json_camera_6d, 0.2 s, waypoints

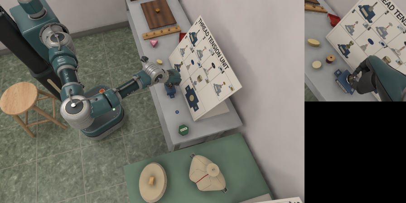R 92 -93 958, 5 44 90, 84 -51 20, 4, tips 15 34 124, 15 61 125, 7 45 63, -10 42 56, -22 42 51. Base. Camera 1690, -5 -45 -89
{"arm": {"position": [0.092, -0.093, 0.958], "rotation": [-0.544, -0.740, 0.396, 0.838, -0.507, 0.203], "gripper": 0.004, "thumb": [0.015, 0.034, 0.124], "index": [0.015, 0.061, 0.125], "middle": [0.007, 0.045, 0.063], "ring": [-0.010, 0.042, 0.056], "little": [-0.022, 0.042, 0.051]}, "base": [0.000, 0.000, 0.000]}

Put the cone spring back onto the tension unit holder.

{"arm": {"position": [0.092, -0.093, 0.958], "rotation": [-0.543, -0.740, 0.396, 0.838, -0.506, 0.204], "gripper": 0.005, "thumb": [0.015, 0.033, 0.124], "index": [0.015, 0.062, 0.125], "middle": [0.007, 0.045, 0.063], "ring": [-0.011, 0.042, 0.056], "little": [-0.022, 0.042, 0.051]}, "base": [0.000, 0.000, 0.000]}
